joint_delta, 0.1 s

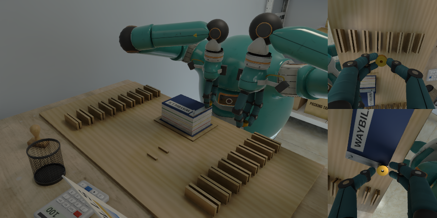R joints 129 34 -59 119 112 -99 -87, 289 35 116, 0 0 -100, -91 -42 0, 30, tips 0 -24 145, 12 23 147, -12 22 146. L joints 124 86 -59 124 -64 103 71, 396 224 164, 10 1 -99, 99 1 10, 16, tips 0 17 145, 12 -18 147, -12 -16 147. Torso joints 375. Base. Camera 962 488 512, -62 -62 -48, -71 70 2

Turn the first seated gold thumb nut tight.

R500498499501499501232499t500501500i500500500m500500500 L500500500500500500500485t500491497i500506498m500508497
